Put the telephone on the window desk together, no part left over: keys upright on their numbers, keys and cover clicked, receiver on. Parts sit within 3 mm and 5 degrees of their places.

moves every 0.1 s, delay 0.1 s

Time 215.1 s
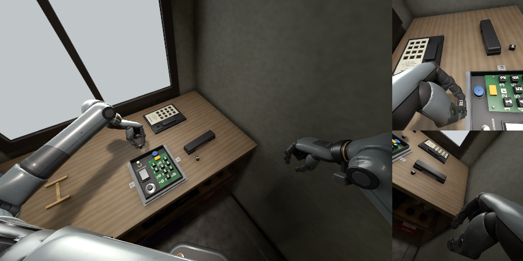C548 R581611313500600500459500591007t517530624i525563625m506544575r487540567e618590210 L438638350514590458445471421002t516467623i524442626m506456568r487459560e390589267 E511548

L535499479499539500500
L534500479499539499500
L534500479499538499500
L534499478500538500500
L534498477500538500500
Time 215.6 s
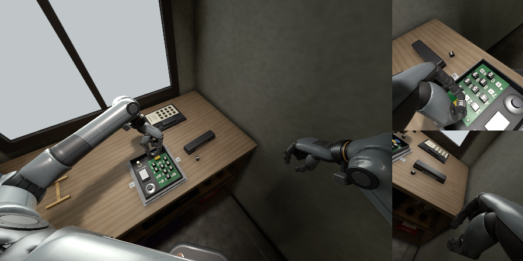C548 R581611313500600500459500591007t517530624i525563625m506544575r487540567e618590210 L458638338479589460405471485002t516467623i524442626m506456568r487459560e399590282 E511548

L534499477500538500500
L533500477500538500500
L532502478500537500500e521496525
L529507479499534500500e519490526
L519515486499522500500e513491518
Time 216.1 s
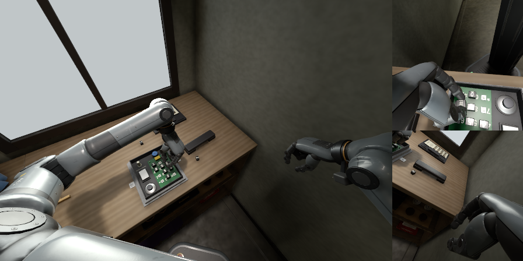C548 R581611313500600500459500591007t517530624i525563625m506544575r487540567e618590210 L475638327458589484419471551002t516467623i524442626m506456568r487459560e410589296 E511548

L510521493500511500500e508498507
L503515497
L500505499500501499500
hold
hold
